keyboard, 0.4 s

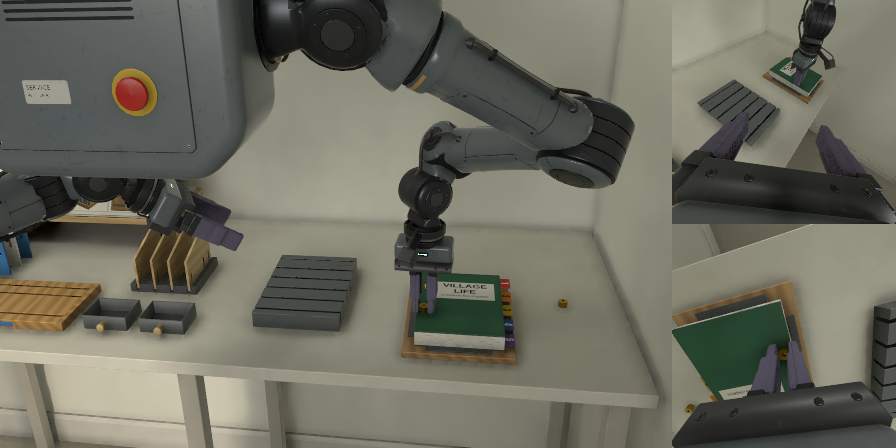R 131 614 1029, 0 100 0, -97 0 23, 15. L -189 435 980, 78 56 26, 32 0 -95, 94. Base. Camera 673, -2 41 91, 100 4 0

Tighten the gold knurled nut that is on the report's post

R> e6 x5
